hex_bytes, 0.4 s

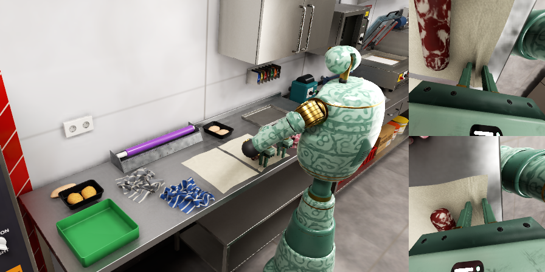R 498 1092 1771, -1 100 -1, 68 0 -74, 24. L 371 1092 1663, 0 100 0, 67 0 -74, 23. Base. Camera 1105, 1 48 88, 100 -3 0

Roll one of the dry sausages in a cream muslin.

8027D68017F48017FEDA47FE7CB800800800800D54800800800
